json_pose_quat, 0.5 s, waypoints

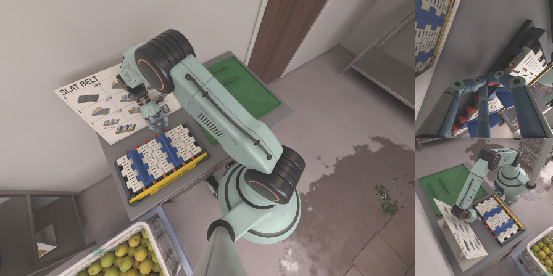R 423 195 835, -53 -2 -85, -85 -4 53, 5, tips 0 -3 144, 14 7 145, -13 6 145. Base. Head -34 68. Camera 21 178 1481, 32 -21 -92, -55 -83 0
{"arm": {"position": [0.423, 0.195, 0.835], "rotation": [0.198, 0.694, -0.666, -0.189], "gripper": 0.005, "thumb": [0.000, -0.003, 0.144], "index": [0.014, 0.007, 0.145], "middle": [-0.013, 0.006, 0.145]}, "base": [0.000, 0.000, 0.000], "head": [-0.588, 1.181]}

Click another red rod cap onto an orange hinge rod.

{"arm": {"position": [0.406, 0.195, 0.836], "rotation": [0.198, 0.694, -0.666, -0.188], "gripper": 0.000, "thumb": [0.000, 0.000, 0.142], "index": [0.000, 0.003, 0.139], "middle": [0.001, 0.003, 0.138]}, "head": [-0.586, 1.180]}
